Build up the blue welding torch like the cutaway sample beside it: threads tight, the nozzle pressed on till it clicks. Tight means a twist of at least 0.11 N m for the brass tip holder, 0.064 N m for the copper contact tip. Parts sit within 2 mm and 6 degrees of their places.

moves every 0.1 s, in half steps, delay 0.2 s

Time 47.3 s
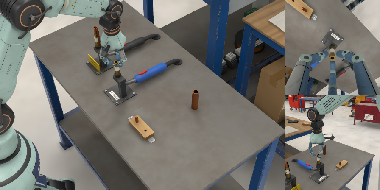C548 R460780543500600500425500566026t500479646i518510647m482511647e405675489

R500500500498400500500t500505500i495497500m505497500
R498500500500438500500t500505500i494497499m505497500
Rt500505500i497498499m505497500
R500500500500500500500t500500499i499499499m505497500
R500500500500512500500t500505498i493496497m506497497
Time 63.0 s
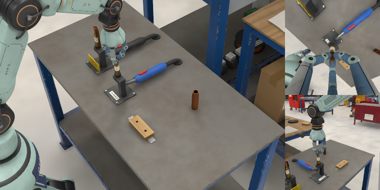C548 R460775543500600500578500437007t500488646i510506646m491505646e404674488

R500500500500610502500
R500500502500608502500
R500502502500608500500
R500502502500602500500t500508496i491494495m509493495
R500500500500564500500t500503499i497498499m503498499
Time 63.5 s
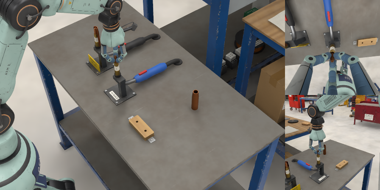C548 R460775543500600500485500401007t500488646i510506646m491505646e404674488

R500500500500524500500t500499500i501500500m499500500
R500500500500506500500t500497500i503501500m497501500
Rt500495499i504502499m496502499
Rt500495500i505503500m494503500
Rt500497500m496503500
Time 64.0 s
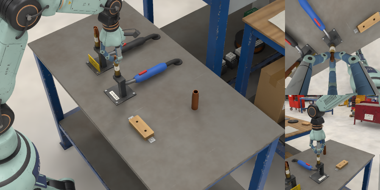C548 R460775543500600500447500415012t500485647i512507647m489506646e403674488

R500500500500492500500
R500500500500454500500
R500500500500412500500
R500500500500394500500
R500500500500390498500
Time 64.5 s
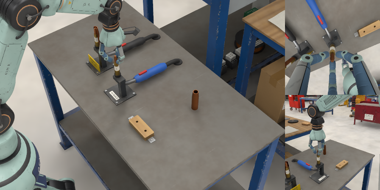C548 R460775543500600500469500405021t500482646i516509647m484509646e403674488

R502500500500390498500
R502500500500392500500
R502500500498390500500
R500500500498390498500
R500500500500392500500
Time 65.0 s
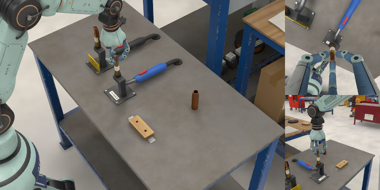C548 R460775543500600500567500425021t500482646i516509647m484509646e404674488

R500500500500392500500
R502500500500390500500
R500500500500392500500
R500500500500392500500
R500500502500390498500
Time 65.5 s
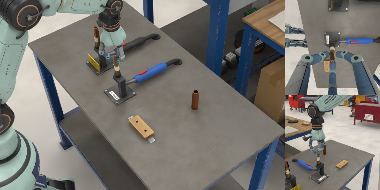C548 R460775543500600500600500510021t500482646i516509647m484509646e404674488

R500500502498390498500
R500500502498392500500
R500500500500390500500
R500500500500390500500
R498500500500392498500
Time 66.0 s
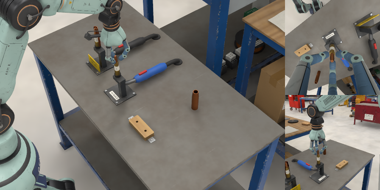C548 R460775543500600500533500595021t500482646i516509647m484509646e404674488

R498500502500392498500
R500500500498392500500
R500500500498390500500
R500500500500392498500
R498500500500392498500
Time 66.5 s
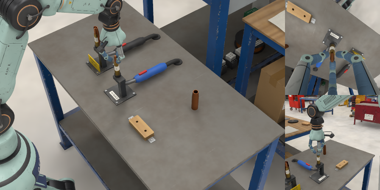C548 R460775543500600500435500576021t500482646i516509647m484509646e404674488

R498500498498390500500
R500500498498390500500
R500500500500392500500
R500500500500398500500t500505500i496497500m503498500
R500500500500438500500
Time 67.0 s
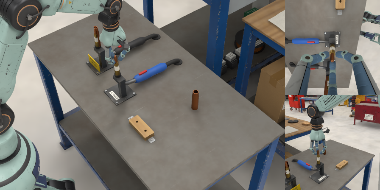C548 R460775543500600500402500482021t500482646i516509647m484509646e404674488

Ri495497500m503498500
Rt500505500i495497500m504498500
Ri495498500m504498500
Rt500499500i499500499m504498500
R498500500500510500500i500500499m504497500
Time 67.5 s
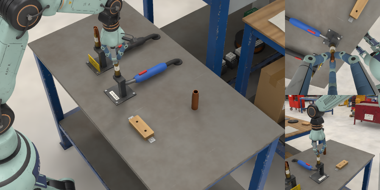C548 R460775543500600500415500447011t500487647i512506647m488507646e404674488

R498500500500548500500t500505498i494497497m503498498
R500500500500588500500t500510496i489494495m506496496
R502500500500604500500t500512495i487493493m508495494
R502500500502608500500t500512495i487492493m510494494
R500500500502608500500t500512494i487491492m511492493
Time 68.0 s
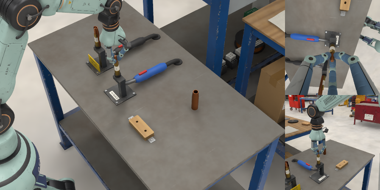C548 R460775543500600500400500491008t500488647i510506647m491506646e403674488

R500500500500610500500i486490491m511492492
R500500502500608502500
R500500502500608502500
R500500500500610500500i487490492m511492493
R500500500502608500500
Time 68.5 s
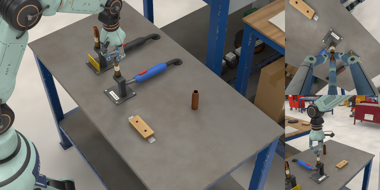C548 R460775543500600500432500573007t500488647i510506647m491506646e404674488

R500500500502608500500
R502500500500610502500
R500500500500610502500
R500500500502608500500
R500500500502608500500
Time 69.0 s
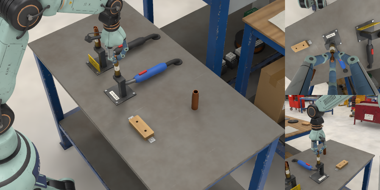C548 R460775543500600500539501592007t500488647i509506647m491506646e404674488

R500500500500608500500
R500500500500610500500
R500500500502608500500
R500500498502608500500
R500500500500608502500
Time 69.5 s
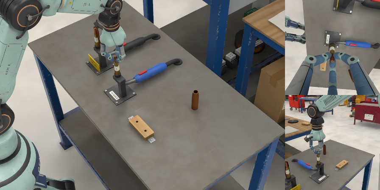C548 R460775543500600500597500524007t500488647i509506647m491506646e404674488

R500500500500610502500
R500500500500610500500
R498500500500608500500
R498500500500608500500t500512494i488489492
R500500500500610500500
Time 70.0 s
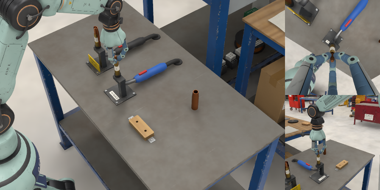C548 R460775543500600500570500429007t500488647i509506647m491506646e404674488

R500500500502608500500
R500500500502608500500
R500500500500602500500t500509496i491492495m508493495
R500500502500564500500t500503498i497497498m503498498
R500500500500526500500t500499500i501501500m499501500
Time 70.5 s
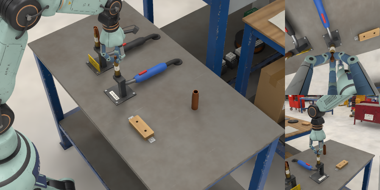C548 R460775543500600500466500406007t500488647i510506647m491506646e403674487

R500500500t500497500i503501500m497502500
Rt500495500i504502500m496502500
Rt500494499i506503499m494503500
Rt500496500i504503500m496502501
Rt500499500i502502500
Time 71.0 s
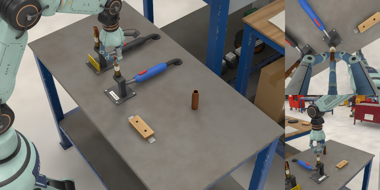C548 R460775543500600500447500415013t500485647i512507647m488508646e403674488

R500500500500492500500
R500500500500454500500
R500500498500412500500
R500500498498394500500
R500500500498392500500
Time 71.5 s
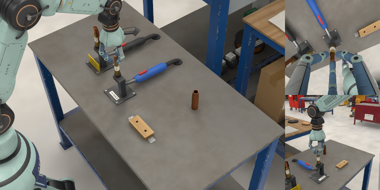C548 R460775543500600500470500405021t500481647i516510647m484510647e403674488

R502500500500392500500
R502500500500390500500
R500500500500390500500
R500500500500390500500
R502500500500390498500
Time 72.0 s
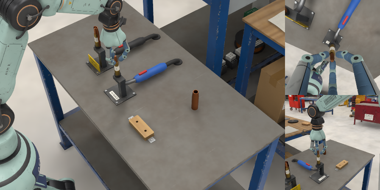C548 R460775543500600500566500425021t500481647i516510647m484510647e404674488

R502500500500390498500
R500500502500390500500
R500500502498390500500
R500500500498392500500
R500500500500390500500
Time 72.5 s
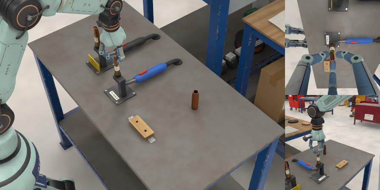C548 R460775543500600500598500519021t500481647i516510647m484510647e404674488

R500500500500392500500
R500500502500390498500
R500500502500388498500
R498500500498390500500
R498500500498390500500
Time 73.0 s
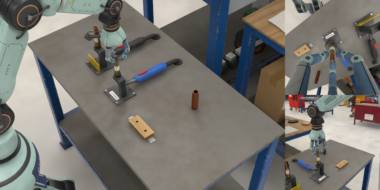C548 R460775543500600500543500591021t500481647i516510647m484510647e404674488

R500500502500392500500
R500500500500392500500
R500500500500392498500
R498500500500390498500
R498500500498390498500
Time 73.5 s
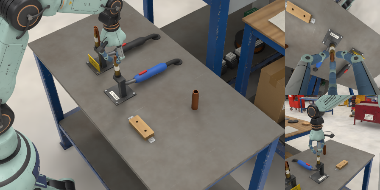C548 R460775543500600500435500576021t500481647i516510647m484510647e404674488

R500500500498392500500
R500500498500392500500
R500500498500390500500
R498500498500396498500t500505500i496497500m505497500
R500500500500438498500
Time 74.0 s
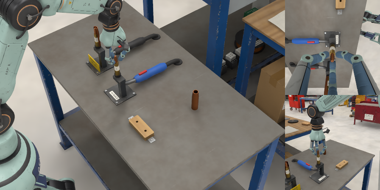C548 R460775543500600500402500482021t500481647i516510647m484510647e404674488

R500500500500480500500t500505500i495497500m505496500
Rt500505500i495497500m505496500
R500500500500502500500t500501500i495497500m505497500
Rt500502499i498499499m502499499
R500500500500510500500t500506497i494496496m507496496
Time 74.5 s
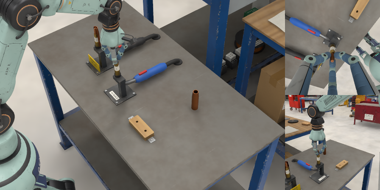C548 R460775543500600500415500447009t500487647i511507647m490506648e403674488

R500502500500548500500t500511494i489493492m511493492
R500500500500588500500t500512494i486492491m514491491
R500500500500604502500
R500500500500608502500
R500498500500608500500
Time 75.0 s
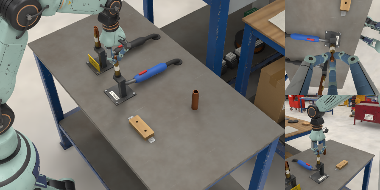C548 R460775543500600500401500490007t500488647i510505646m491505647e403674488

R500498500500608500500
R500500500502608500500
R502500500502608500500
R500498500500608502500
R500498500500608502500
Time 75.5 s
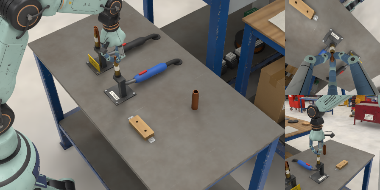C548 R460775543500600500440500580007t500488647i510505646m491505647e404674488

R500500500500608500500
R500498498502610500500
R500498498502608500500
R500500500500608502500
R500498500500608502500
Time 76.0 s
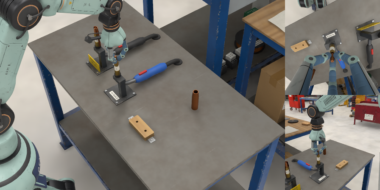C548 R460775543500600500538500592007t500488646i510506646m491506647e404674488

R500498498502608500500
R500500498502608500500
R500498500500608500500
R498498500500608500500m512490491
R498500500502608500500
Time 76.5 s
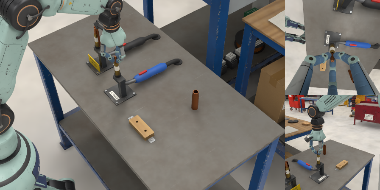C548 R460775543500600500597500525007t500488647i510506646m491506647e404674488

R498500500502610500500
R500498500500608502500
R500498500500608502500
R498500500500610500500
R498498500500608500500
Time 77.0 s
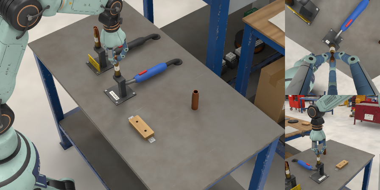C548 R460776543500600500563500422007t500488647i510506646m491505646e404674488

R498498500502610500500
R500500500502610500500
R500498502500600500500t500508496i490495494m509492494
R500498502500566500500t500503498i497498498m503497498
R500498500500526500500t500499500i501500500m499501500
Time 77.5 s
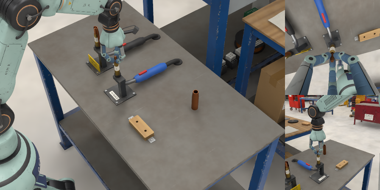C548 R460776543500600500466500406007t500488647i510505646m491505646e404674487

Rt500497500i503501500m497501500
R500500500t500495500i504502500m496502500
Rt500494500i505503500m494503500
Rt500497500
R500500500500492500500i502502500
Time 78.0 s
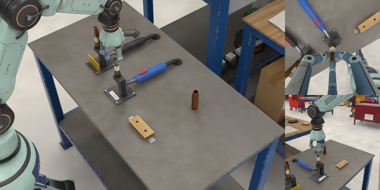C548 R460775543500600500448500415013t500484647i513507646m488507647e403674488

R500500500500454500500
R500500500500412500500
R500500498498396500500
R500500498498392500500
R502500500500388500500
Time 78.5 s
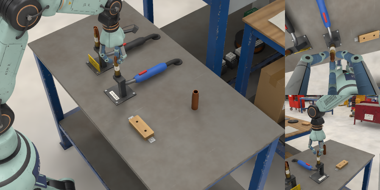C548 R460775543500600500480500402022t500481647i516509647m484510647e404674488

R502500500500390500500
R500500500500390498500
R500500500500390498500
R502500500500390500500
R502500500500392500500
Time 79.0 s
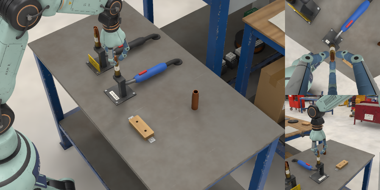C548 R460775543500600500581500441022t500481647i516510647m484510647e404674488

R500500502500392500500
R500500502498390500500
R500500502498390500500
R500500500500392500500
R500500500500390500500
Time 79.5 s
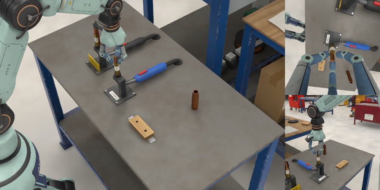C548 R460775543500600500592500540022t500481647i516510647m484510647e404674488

R500500500500392498500
R500500502500390498500
R498500502498390500500
R498500500498390500500
R500500500500390500500
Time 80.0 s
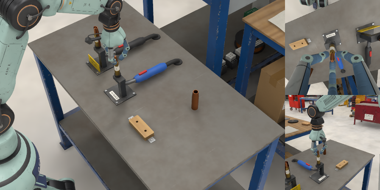C548 R460775543500600500523500597022t500481647i516510647m484510647e404674488

R500500500500392500500
R500500500500390498500
R498500500500392498500
R498500500500390500500
R500500500498392500500
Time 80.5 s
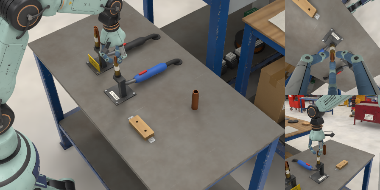C548 R460775543500600500420500560022t500481647i516510647m484510647e404674488

R500500498498390498500
R498500498500390498500
R500500498500398500500t500505500i496497500m505497500
R500500500500438500500
Rt500505500i496497500m505497500
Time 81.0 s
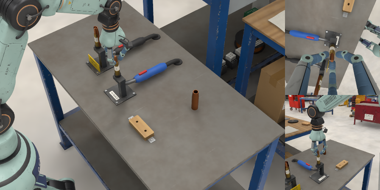C548 R460775543500600500407500463022t500481647i516510647m484510647e403674488

Rt500505500i495497500m505497500
Rt500501500i495498500m505497500
R500500500500502500500i497499500m505497500
R500500500500510500500t500504498i497498498m503498498
R500500500500548500500t500509496i492495495m508495495
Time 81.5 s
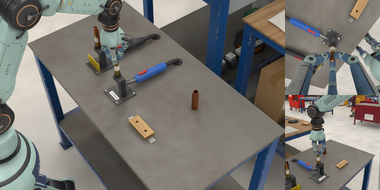C548 R460775543500600500415500447009t500486647i511506648m490506648e403674488

R502502500500588500500t500512494i487493492m512493491
R500500500500606502500t500510495i489494493m511493493
R500500500500606502500t500511495i488493493m511492492
R500500500500608500500i487493492m512491492
R500498500500608500500t500512494i486492492m513491491
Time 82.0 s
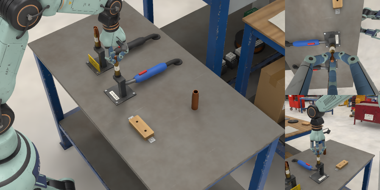C548 R460776543500600500401500511007t500488647i510505646m491506647e404674488

R500500500502610500500
R500500500502608500500
R500498500500610502500
R500500500500610502500
R500500500500610500500
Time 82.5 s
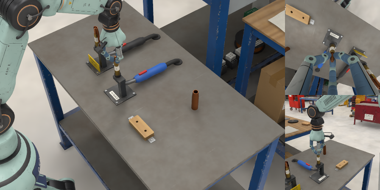C548 R460776543500600500457500590007t500488647i510505646m491506647e404674488

R500498498500608500500
R500500498502608500500
R500500500502610500500
R500498500502608502500
R500500500500608502500m513490491
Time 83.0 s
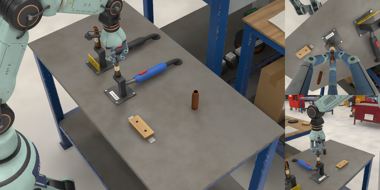C548 R460776543500600500556500583007t500488647i510505647m492506647e404674488

R500500500500608500500
R498500500500610500500
R498500500502608500500
R500500500502608500500
R498498500500610500500
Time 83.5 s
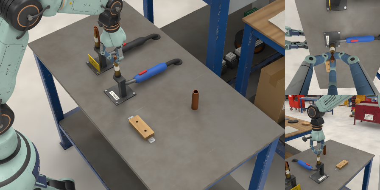C548 R460776543500600500600500494007t500488647i510506647m491506647e404674488

R498498500500610502500
R500500500502608500500
R500500500500606500500i486492491m512489491
R498498500500608500500
R500500500500610500500
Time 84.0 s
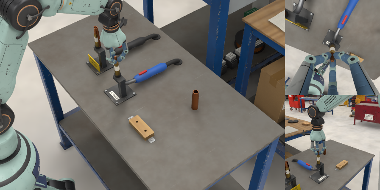C548 R460776543500600500546500411007t500488647i510505647m492506647e404674488

R498500500500608500500
R498498502502602500500t500509496i489494494m509492494
R500500500502566500500t500503499i496498498m503497498
R500500500500524500500t500499500i501500500m499501500
Rt500497500i503502500m497502500
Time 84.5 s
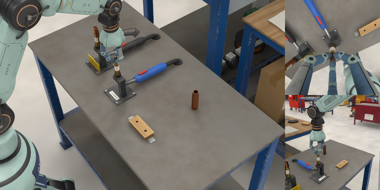C548 R460776543500600500458500409007t500488647i510505646m491505647e403674488

Rt500495500i504503500m496502500
R500500500500500500500t500494500i505503500m493503500
Rt500497500m495502500
Ri502501500
R500500500500494500500
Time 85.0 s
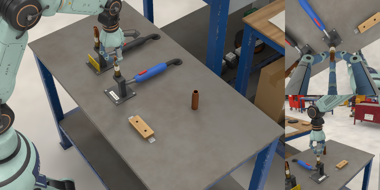C548 R460776543500600500448500415019t500481647i515508647m486508647e403674488

R500500500500458500500
R500500500500420500500
R502500498500402500500
R502500498498400500500
R500500500498402500500
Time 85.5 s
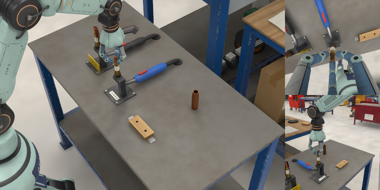C548 R460776543500600500486500401021t500481647i516509647m484509647e404674488

R500500500500402500500
R500500500500400500500
R502500500500400498500
R502500500500400500500
R500500500500398500500
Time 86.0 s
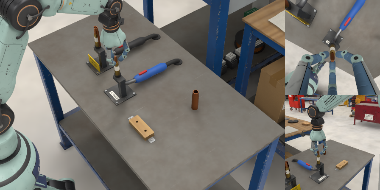C548 R460776543500600500565500424021t500481647i516509647m484509647e404674488

R500500500500400500500
R500500500500400500500
R500500502500400500500
R500500502500400498500
R500500502500400498500
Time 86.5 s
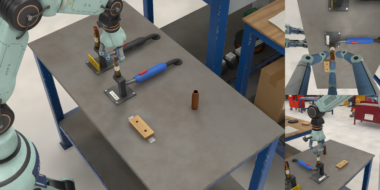C548 R460776543500600500598500519021t500481647i516509647m484509647e404674488

R500500500498402500500
R500500500498400500500
R500500500500398500500
R500500500500400500500
R500500500500408498500t500506500i495498500m505498500
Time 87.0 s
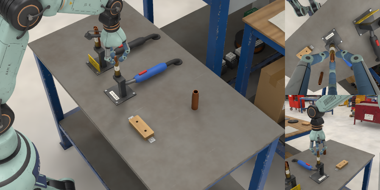C548 R460776543500600500541500591021t500481647i516509647m484509647e404674488

R500500502500444498500
Rt500506500i495497500m505497500
Rt500506500i495497500m505497500
Rt500501499i495497500m505497500
R500500500500502500500i499499500m505497500
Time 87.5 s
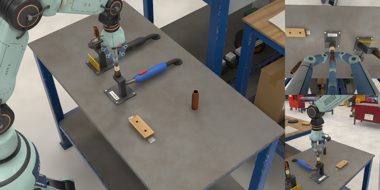C548 R460776543500600500489500599011t500486648i512507647m488507647e404674488

R500500500500508500500t500508496i493496496m506496496
R500502500500540500500t500516493i485491490m514492490
R500502500500576502500t500518491i482489487m517490487
R500500500500590502500t500516492
R500500500500592500500t500517491i481488487m518488487
